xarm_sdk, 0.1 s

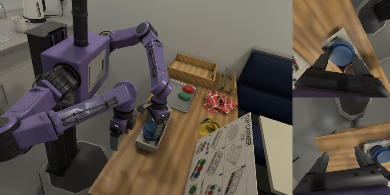R 349 -296 163, 0 0 -100, 13 99 0, 82. L 453 -130 111, 0 0 -100, -61 79 0, 70. Base. Camera 473 -804 739, -9 81 -58, 96 22 15
right.set_servo_cartesian([349.3, -295.5, 163.0, -180.0, 0.1, 172.7])
right.set_gripper_position(741)
left.set_servo_cartesian([453.0, -130.0, 110.8, -179.9, 0.1, -142.2])
left.set_gripper_position(635)
base.move(0.0, 0.0, 0.0)

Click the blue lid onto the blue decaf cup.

right.set_servo_cartesian([351.0, -295.8, 162.2, -180.0, 0.0, 172.7])
left.set_servo_cartesian([453.1, -130.2, 92.7, -180.2, 0.0, -142.3])
left.set_gripper_position(602)
